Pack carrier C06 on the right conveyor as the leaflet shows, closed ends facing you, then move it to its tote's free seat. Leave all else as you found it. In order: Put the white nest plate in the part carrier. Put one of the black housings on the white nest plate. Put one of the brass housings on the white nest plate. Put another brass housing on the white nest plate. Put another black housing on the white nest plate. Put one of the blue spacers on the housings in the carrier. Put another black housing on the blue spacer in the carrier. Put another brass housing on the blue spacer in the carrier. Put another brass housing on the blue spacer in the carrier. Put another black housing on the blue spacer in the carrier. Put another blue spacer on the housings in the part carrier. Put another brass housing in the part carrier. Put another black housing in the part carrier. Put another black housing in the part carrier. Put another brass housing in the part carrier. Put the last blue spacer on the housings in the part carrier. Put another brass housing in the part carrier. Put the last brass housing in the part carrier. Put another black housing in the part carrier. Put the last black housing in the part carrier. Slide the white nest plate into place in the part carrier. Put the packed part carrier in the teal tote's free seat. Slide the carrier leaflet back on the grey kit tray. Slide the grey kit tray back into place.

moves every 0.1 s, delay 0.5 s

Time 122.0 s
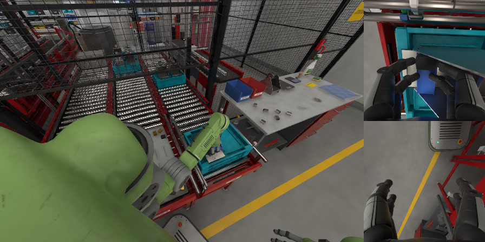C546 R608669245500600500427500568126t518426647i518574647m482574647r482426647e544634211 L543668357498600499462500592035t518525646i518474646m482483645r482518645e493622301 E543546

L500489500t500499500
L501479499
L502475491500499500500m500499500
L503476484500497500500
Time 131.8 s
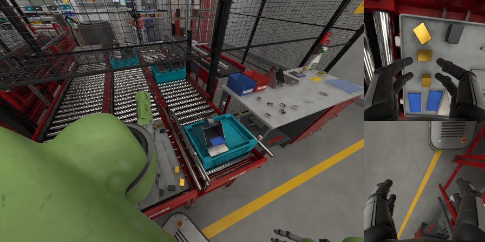C546 R608669244500600500427500568126t518426647i518574647m482574647r482426647e544633210 L436678418500600500544500410048t518532646i518469647m482468647r482532647e455614344 E543546

Lt500497500i500501500m500502500r500498500
Lt500496500i500507499m500507499r500493499
Lt500496499i500508498m500508498r500492498
hold
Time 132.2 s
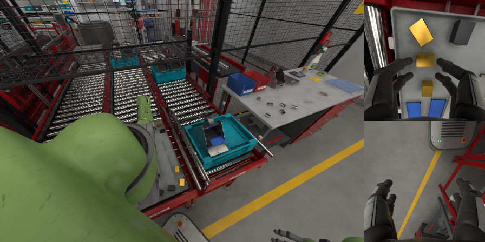C546 R608669244500600500427500568126t518426647i518574647m482574647r482426647e544633210 L436686419501600499543499410048t518532646i518469647m482468647r482532647e455613344 E543546

L500497499t500495499
L500487499t500495499m500503500r500497500
L501475498500501500500i500505499
L506466498500505500500i500506499m500502500r500498500
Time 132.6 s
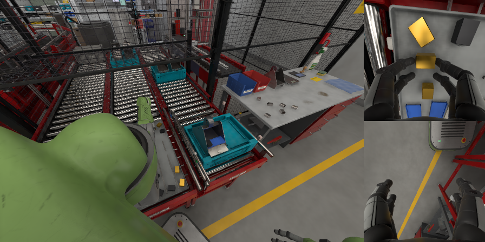C546 R608669244500600500427500568126t518426647i518574647m482574647r482426647e544633210 L436687419501600500543500410039t518528646i518473646m482472646r482528646e455614344 E543546

L512461500500511500500
L522458501500521501500
L532456502500529501500
L536458502500533500500
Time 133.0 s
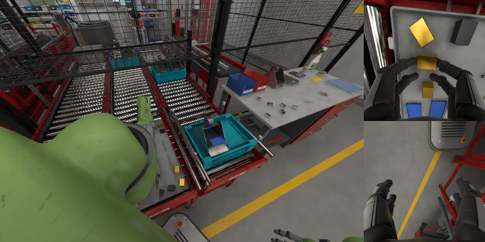C546 R608669244500600500427500568126t518426647i518574647m482574647r482426647e544633210 L436685419501600500543500410032t518525646i518477646m482480645r482520645e455614344 E543546

L537461502500534500500
L538464502500534500500
L538466502499534500500
L538466502500535500500
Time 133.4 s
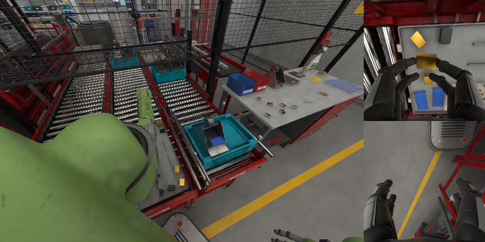C546 R608669244500600500427500568126t518426647i518574647m482574647r482426647e545633210 L442669419500600501526501403032t518524646i518477646m482482645r482518645e458613343 E543546

L539466501500534500500
L543467498500534500500
L546467496500534500500
L549467493500533500500
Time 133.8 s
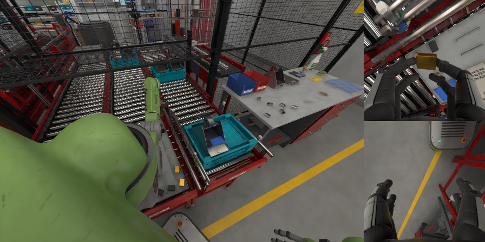C546 R608669244500600500427500568126t518426647i518574647m482574647r482426647e544633210 L455654420500600502482502402031t518524646i518477646m482482645r482518645e465608344 E543546

L553467491500531499500
L555469488500527499500
Re501501500 L555472484500524499500e526472492
L556476481500520500500
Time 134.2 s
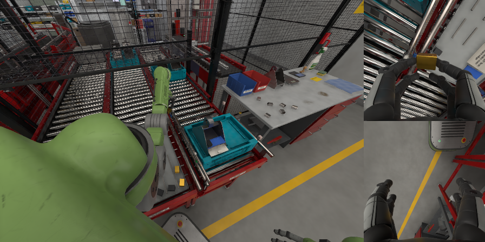C546 R608669244500600500427500568126t518426647i518574647m482574647r482426647e544633210 L475638421501600502430502428031t518524646i518477646m482482645r482518645e473598346 E543546

L556478478500517500500
L556481475500514499500t500496500i500507498m500501500r500499500
L555484473500512499500
L553487468500514500500
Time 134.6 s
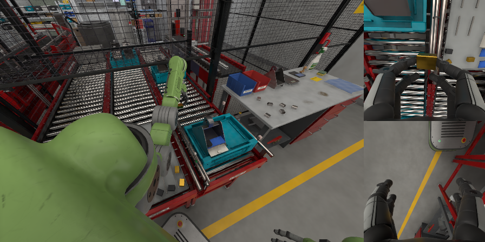C546 R608669244500600500427500568126t518426647i518574647m482574647r482426647e544633210 L498624418502600502405502468031t518524646i518477646m482482645r482518645e484587345 E543546

L550491464500517500500
L545497457499522500500
L538503452499527501500
L525509450500530501500
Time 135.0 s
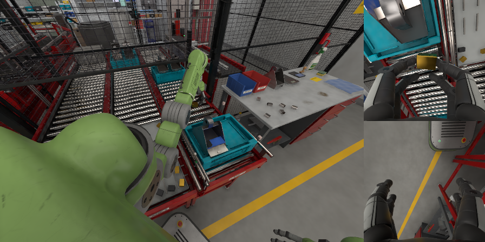C546 R608670244500600500427500568126t518426647i518574647m482574647r482426647e544634210 L523616409502600502400502495031t518524646i518477646m482482645r482518645e495579340 E543546

L514516450500533500500e499519468
L504522452499534501500e493525469
L497527455499533501500e489527469
L494532460500532501500
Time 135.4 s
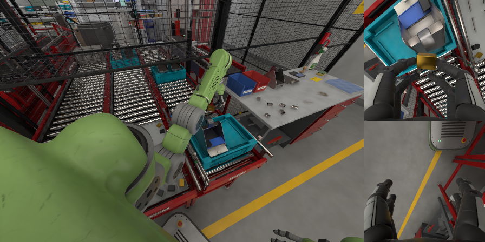C546 R607670244500600500427500568126t518426647i518574647m482574647r482426647e544634210 L545612394502600501402502522031t518524646i518477646m482483645r482517645e505576332 E543546

L493536467500529501500
L492536480499522501500
L493534493499514501500
L495526500499506501500
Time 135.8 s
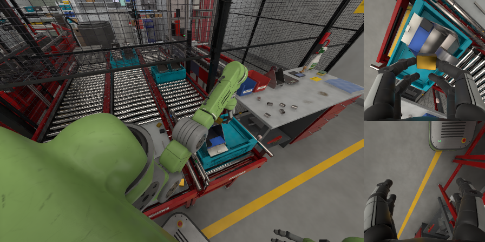C546 R607669244500600500427500568126t518426647i518574647m482574647r482426647e544634211 L553617375502600501420500560031t518524646i518477646m482483645r482517645e505583317 E543546

L496517503
L498507502500500500500
L498501500
hold
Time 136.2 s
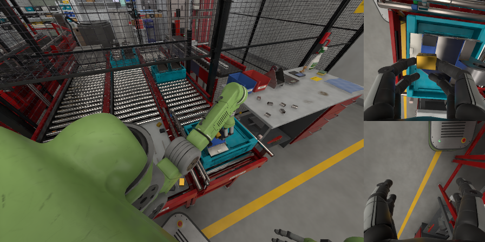C545 R608668245500600500427500568126t518426647i518574647m482574647r482426647e544633211 L551632359501600502458499591031t518524646i518477646m482483645r482517645e499595306 E543546

hold
hold
hold
hold
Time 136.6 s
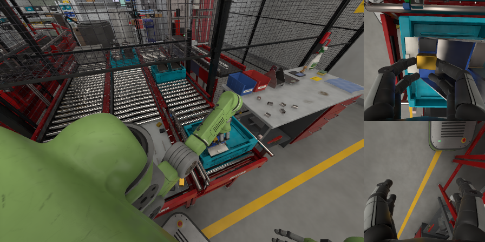C546 R608668245500600500427500568126t518426647i518574647m482574647r482426647e544633211 L550640359500600500463500593031t518524646i518477646m482483645r482517645e498600306 E543546

L501501501500500501500
L503503502500500503500
L502505502
L501508500
L499510499
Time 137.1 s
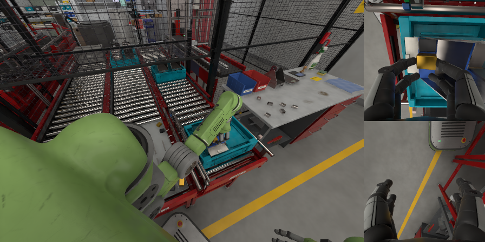C545 R608668245500600500427500568126t518426647i518574647m482574647r482426647e544633211 L550640359500600501463499593031t518524646i518477646m482483645r482517645e498600306 E543546

L498511499
L498509499
L498508499
L497505499
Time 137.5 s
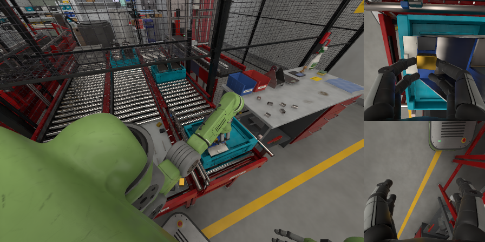C546 R607668245500600500427500568126t518426647i518574647m482574647r482426647e544633211 L550642360497600501463498593031t518524646i518477646m482483645r482517645e500600307 E543546

L496502498
L497501498
Lt500497499i500505499
Lt500499500i500502500
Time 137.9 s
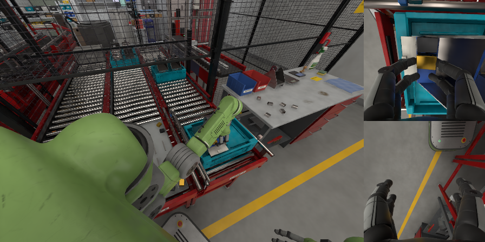C546 R608668245500600500427500568126t518426647i518574647m482574647r482426647e544633211 L550646360497600501463498593031t518524646i518477646m482483645r482517645e500604307 E543546

Lt500501500i500499500m500499500r500501500
Lt500501500i500498500m500498500r500502500
Lt500502500i500498500m500497500r500503500
Lt500502500i500497500m500497500r500503500
